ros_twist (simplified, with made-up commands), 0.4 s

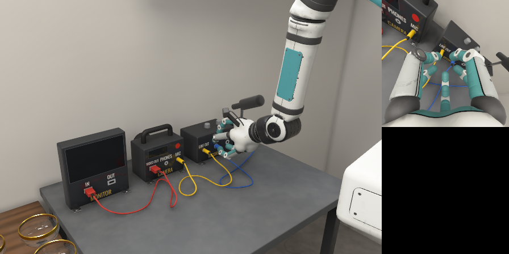R 671 -176 115, 87 -11 -48, -27 -92 -27, 38, tips 0 -27 146, 26 -8 147, 16 22 146, -16 22 147, -26 -9 146. Base. Camera 34 603 573, 66 -65 -38, -70 -71 1

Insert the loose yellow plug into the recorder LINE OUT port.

twist: {linear: {x: -0.176, y: 0.021, z: 0.134}, angular: {x: 0.00, y: 0.02, z: 0.00}}
gripper: {position: 0.039}
thumb: {thumb_x: 0.000, thumb_y: 0.000, thumb_z: 0.000}
index: {index_x: 0.000, index_y: 0.000, index_z: 0.000}
middle: {middle_x: 0.000, middle_y: 0.000, middle_z: 0.000}
ring: {ring_x: 0.000, ring_y: 0.000, ring_z: 0.000}
little: {little_x: 0.000, little_y: 0.000, little_z: 0.000}
cmd_vel: {linear: {x: 0.000, y: 0.000}, angular: {z: 0.000}}
